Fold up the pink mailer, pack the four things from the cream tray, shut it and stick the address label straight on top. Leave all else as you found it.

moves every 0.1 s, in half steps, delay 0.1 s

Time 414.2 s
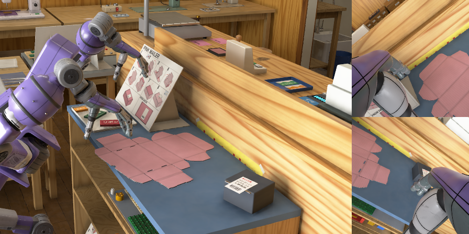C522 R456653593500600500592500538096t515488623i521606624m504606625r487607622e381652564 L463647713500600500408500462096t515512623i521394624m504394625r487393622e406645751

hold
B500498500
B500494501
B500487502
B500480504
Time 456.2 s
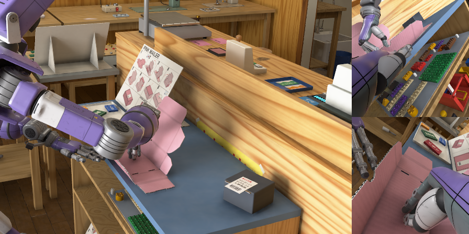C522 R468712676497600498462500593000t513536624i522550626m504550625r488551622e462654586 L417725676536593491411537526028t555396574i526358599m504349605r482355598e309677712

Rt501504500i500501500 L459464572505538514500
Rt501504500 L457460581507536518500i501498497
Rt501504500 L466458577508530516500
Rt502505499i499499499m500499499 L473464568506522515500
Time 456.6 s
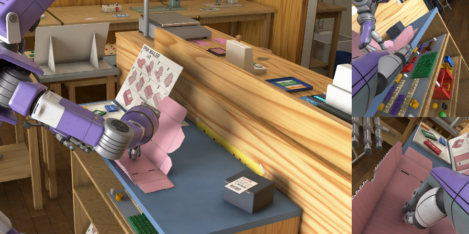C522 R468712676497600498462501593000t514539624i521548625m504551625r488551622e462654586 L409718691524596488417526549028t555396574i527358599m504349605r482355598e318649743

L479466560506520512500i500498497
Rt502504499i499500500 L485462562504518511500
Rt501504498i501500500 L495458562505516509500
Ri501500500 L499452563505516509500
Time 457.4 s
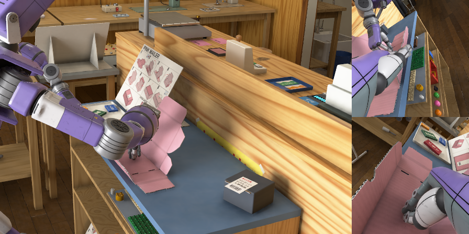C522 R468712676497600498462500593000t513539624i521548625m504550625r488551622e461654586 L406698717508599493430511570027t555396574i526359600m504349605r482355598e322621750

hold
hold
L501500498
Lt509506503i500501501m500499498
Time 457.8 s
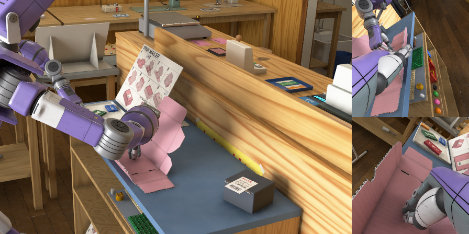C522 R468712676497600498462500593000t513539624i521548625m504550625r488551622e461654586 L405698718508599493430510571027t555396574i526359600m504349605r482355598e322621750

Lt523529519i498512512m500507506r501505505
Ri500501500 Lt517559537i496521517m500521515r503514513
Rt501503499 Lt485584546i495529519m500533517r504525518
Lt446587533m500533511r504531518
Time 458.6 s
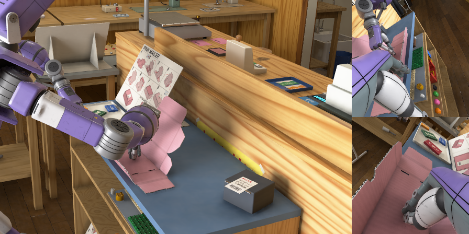C522 R468712676497600498462500593000t513539624i521547625m504550625r488551622e462654586 L406698718508599493430510571096t519509624i521394624m504392626r487393621e322621750

R504508495 Lt496503499
R508518493
R512524491
R512524494
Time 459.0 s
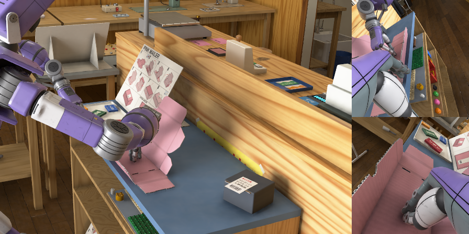C522 R469714675497600498462500593000t514539624i521548625m504550624r488551622e461655585 L406698718508599493430510571096t515512623i521394624m504393625r487393621e322621750

R509520495t501508498i500498499m500498500
R506520495t502522491i499489495m501494498 L502502501
Rt504534481i498481489m501491495
Rt504535480i496480489m501491495
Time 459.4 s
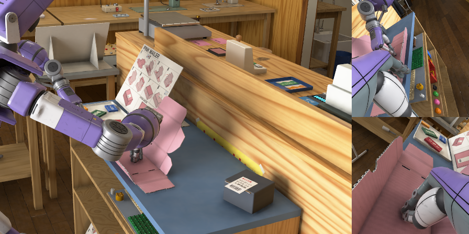C522 R470715675497600498462500593000t515543622i523547625m504546623r488551622e461655585 L405698717508599493430510571096t515512623i521394624m504393625r487393621e322621750

L504500501
Rt507531482 L518506493502512504500
L533514483509524507500
L542532475515526504500
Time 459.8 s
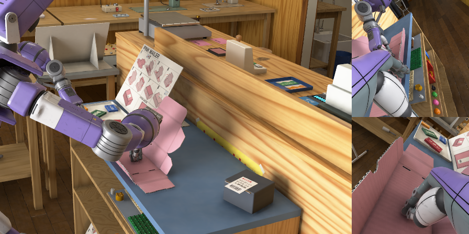C522 R469715675496600499462500593000t513547621i521547624m503547623r488551622e461656585 L408700716505600495436507576096t515512623i521394624m504394626r487393621e325629751

L543546470518520496500
L544554476517512488500
Rt506527483i498483490m502493496 L549552485513506483500
Rt505520489i499488494m501496498 L556532500507506491500
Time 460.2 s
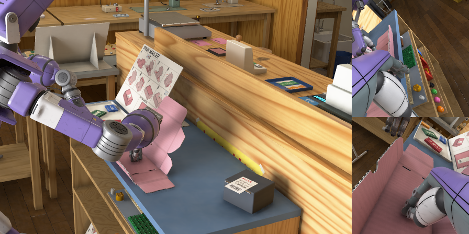C522 R469715675496600499462500593000t513547621i521547624m503547624r488551622e461656585 L417710711512599506444502583096t515512623i521394624m504394626r487393621e332645749

Rt503512493i500492496m501498499 L561508512502508501500
Rt503504497i503497499m500500501 L565492510498510506500r500499500
Rt503496500i505502501m500503501 L566490500497510508500
Rt500495501m499503502 L565488492503508510500
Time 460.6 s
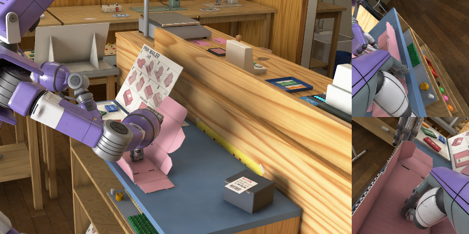C522 R470715675497600499462500593000t513544621i523547624m504548624r488551622e461656586 L430710712510599504450501587096t515512623i521394624m504394626r488394622e344655747

Ri501504502 L563484488510506513500
Ri501504502 L557484476516502515500
Rt500497500m499504502 L545486462517498513500
L523488447518498509500m500497499
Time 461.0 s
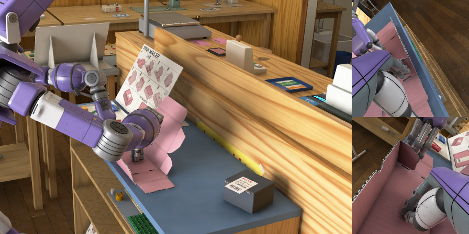C522 R470715675497600499462500593000t513542621i522546624m503548624r488551622e461655585 L440707708500599514452488587096t515512623i521398625m504394626r488393622e361659744

Rt500498500 L506484444514498505500i500496499m500499500
L499454472i500495499
Ri502505502 L503420512500500497500
Rt500499500 L502428560492496497500i500497499
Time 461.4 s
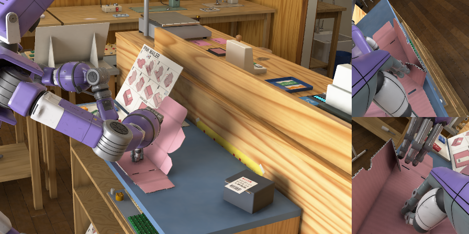C522 R470715675497600499462500593000t512541621i522547624m503548624r488551622e461656585 L441698703499598520452482586096t515512623i521394624m504393626r488393622e366657744

L497462592484492501500i500499500
L501496612480488502500i500501500
L513516614479486501500
L533532607484482498500
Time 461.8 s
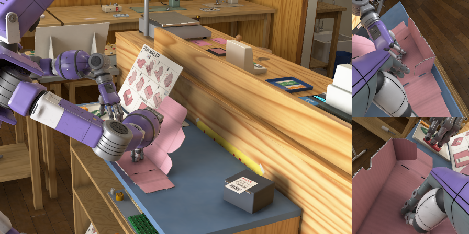C522 R470715675497600499463500593000t512540621i522546624m503548624r488551622e461656585 L442694723498600507446493584096t515512623i521395624m504393626r488393622e361653747

L556538591490478497500
L574546568490476503500
L583552539489480511500
Rm499503503 L571554500488492519500
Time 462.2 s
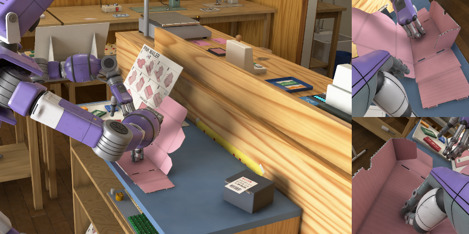C522 R470715675497600499463500593000t512540621i522546624m503548624r488551622e461656585 L455703737495600496434499575096t515512623i521395624m504393626r488393622e373656743

L548548464491506521500
L510530452498514509500e528506484
Rm499503502 L480514454505520491500i500499500e465514509
L467506451509524482500m503499499
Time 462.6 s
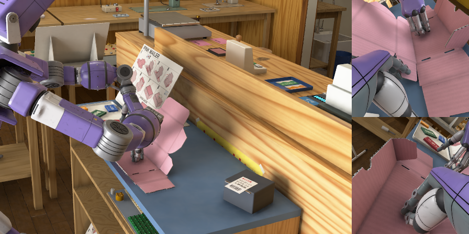C522 R470715675497600499462500593000t512540621i522546624m503547623r488551622e461656585 L459709730489599494439498579096t515512623i522396624m501394626r487393622e381657739

L473500444513526480500i498498499
L481490442517520488500m503499499
L483484441519514495500
Rt501506499i501506502m500504502 L496482436520508503500i499500501
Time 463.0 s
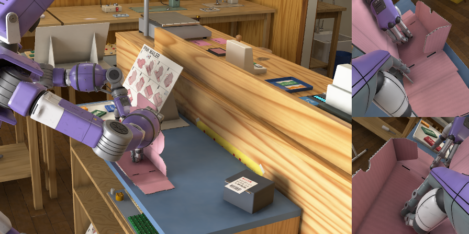C522 R470714675497600499462500593000t512538621i522543623m503546622r488551622e461655585 L454708722499600505449495586096t515512623i522393623m500396625r487393622e372659741

Rt504521492i500497498m500499500 L516484434521506509500i498503501m505496499
Rt506534483i499490493m501495497 L538484441517506511500i498504501
Rt507536481i498488492m501494497 L546486450514506511500i497506502m508495499
Rt507533482 L530466468i497504501m509495499r501500500
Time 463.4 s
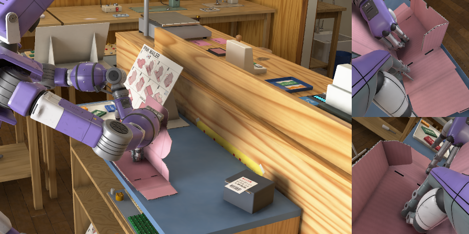C522 R471714674498600498463501593000t511544620i519542622m503546622r488551622e461655585 L458706713494599514449485585096t515512623i523393624m499396625r487393622e380659739

Rt508531484i500487493 L505440484505506506500m510495499
L492420494498508506500i496503501m510493499
R496530499499498502500 L496412499494508505500m511492498
Rt508530483i499485491 L499438502495506504500i497501500m508491497
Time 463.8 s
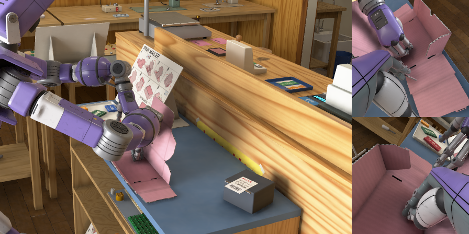C522 R470715675498600499462500593000t511547621i520544623m502548623r488551622e461656585 L458693712490598514451482586096t515512623i520397625m508391625r487393622e383654740

L499480502498502503500i501498499m499501500
Rt508529483 L500498503i501497499m497504501
Rt508529483 Lm494504501
hold
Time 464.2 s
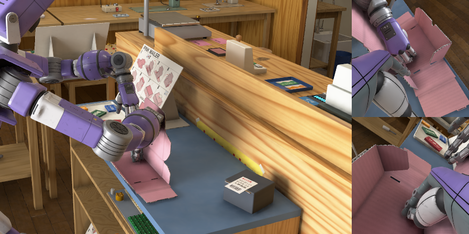C522 R470715675498600499462500592000t512548621i520544623m502548622r488551622e461656585 L457690712488598513452483586096t515512623i520397625m506393625r487393622e384652740

hold
hold
L503502502
Lm500501500
hold
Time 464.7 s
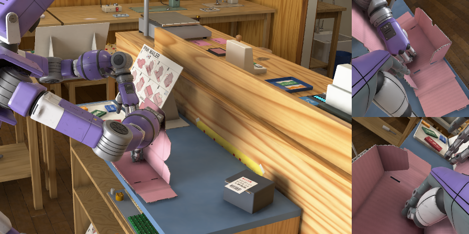C522 R470715675498600499462500592000t512548621i521544623m502548623r488551622e461656585 L458690712488598513452483586096t515512623i521396625m504393625r487393622e384652740

hold
L502502514
L502504530
L503504538
R500514497 L502504537m499500501
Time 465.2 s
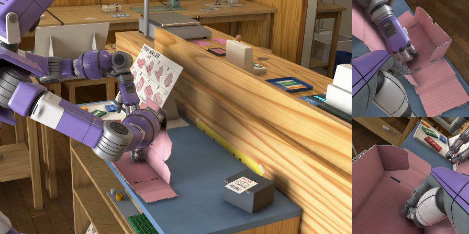C522 R470715675498600499462500592000t512548621i521544623m502548623r488551622e461656585 L458691716488598513452483586096t515512623i521396625m504394625r487393622e384652740

R500496490 L500508530498496496500
R503478480499502502500 L497514523495492494500
R507476462m503490495 L497516518493490492500
R510486447500504500500 L496514515495490491500m500500499
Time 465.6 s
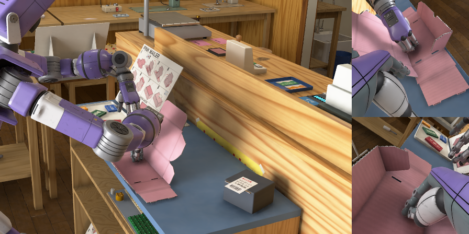C522 R471712672497600498463500593000t512549620i521544623m502549624r487551622e461654581 L458693722491599510449486585096t515512623i521396625m504394626r488393622e380653742

R515500438500504500500 L495514516495490491500
R517504442e494488449 L495514516495490494500
R511504463 L497510510496494495500
Rt507522488i498488493m503492496
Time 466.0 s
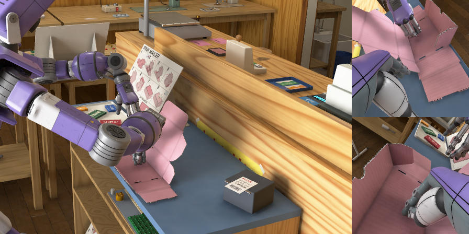C522 R474712660497600499465500594000t512549620i521544623m502549624r487551622e460652571 L457695725496600506442492581096t515512623i521396625m504394625r488393622e375655743

Rt505514493i500493497m502495498
Rt503506497i500497499m502497499
Rt501497500i500502501m500499500
Rt500493502i499504502m500500501
